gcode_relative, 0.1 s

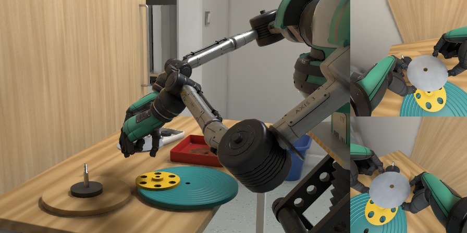R 460 -286 914, -1 36 -93, 100 0 -2, 30, tips 15 15 124, 15 78 125, 6 43 75, -10 40 66, -21 39 59. L 458 -176 915, 0 -35 -94, -100 -1 0, 31, tips 16 -15 124, 15 -78 125, 6 -44 75, -10 -40 66, -21 -39 60. Base. Camera 389 952 1292, -2 -97 -25, -100 2 -1

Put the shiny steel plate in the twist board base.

T1 G91 G1 X0.1 Y0.7 Z0.1 A0.0 B0.0 C0.0 S15.4
T2 G91 G1 X0.1 Y0.7 Z0.1 A0.0 B0.0 C0.0 S15.7
M100 (base) 1.6 7.1 0.7
